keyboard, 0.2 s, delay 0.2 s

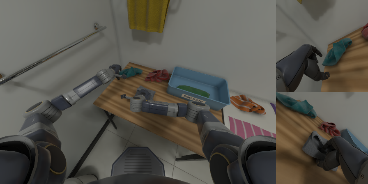R 37 597 404, 9 97 24, 36 -25 90, 15, tips 16 26 123, 16 69 125, 6 43 71, -10 40 63, -21 39 56. L -146 495 563, 6 91 40, -13 41 -91, 39, tips 15 -9 124, 15 -84 125, 7 -43 75, -10 -41 66, -21 -39 60. Base. Head 0 52. Camera 616, 0 79 61, 100 0 0

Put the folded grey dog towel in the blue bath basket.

R> d1 w2 i1 x15 thumb 0 2 0 index -1 -2 0 middle 0 0 -3 ring 0 0 -2 little -1 -1 -1
